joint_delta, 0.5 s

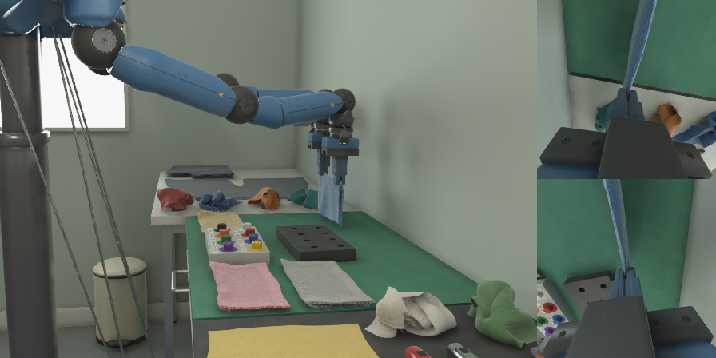R joints -13 63 36 0 -98 -72, 720 -63 943, 0 0 -100, 100 -8 0, 5. L joints -8 70 21 0 -91 -87, 743 123 943, 0 0 -100, -100 9 0, 5. Torso joints 628. Base. Camera 116 -1472 1181, 27 95 -15, 96 -27 1

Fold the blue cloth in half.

R492410680493439506495 L498361783499390501495 B500500500
